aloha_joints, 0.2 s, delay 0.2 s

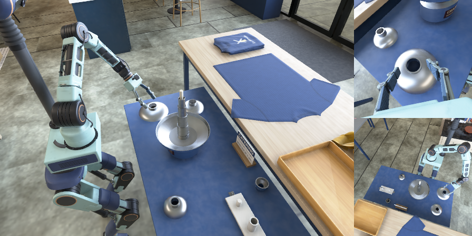R joints -77 49 -17 102 -36 47 132, 387 335 78, 49 -40 -78, -63 -77 0, 86. Torso joints 303. Base. Camera 305 -819 991, 16 71 -68, 97 -25 -4
[-1.340, 0.851, -0.295, 1.772, -0.621, 0.821, 2.303, 0.63, 0.303, 0.000, 0.000, 0.000]

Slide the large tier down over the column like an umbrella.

[-1.322, 0.889, -0.309, 1.775, -0.635, 0.770, 2.312, 0.38, 0.303, 0.000, 0.000, 0.000]
